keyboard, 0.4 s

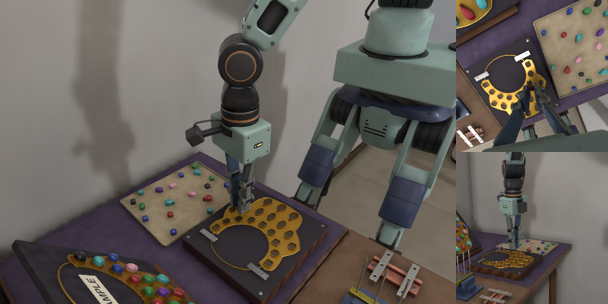R 12 421 478, -1 100 0, -59 -1 80, 12. Base. Camera 494, -2 54 84, 100 3 0

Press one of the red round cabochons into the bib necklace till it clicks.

> d17 f8 s9 x4
